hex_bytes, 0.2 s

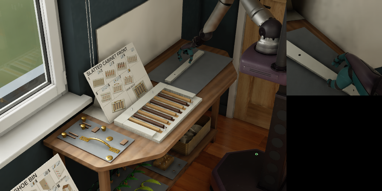R 252 1322 2401, -2 100 2, -84 -3 54, 48, tips 15 15 124, 24 78 126, 6 78 125, -10 40 66, -21 39 59. Base. Camera 1382, -1 55 83, 100 1 0

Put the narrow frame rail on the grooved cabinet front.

7DE8008417F080D80680C800800800800800800800800800800800800800800800800800800
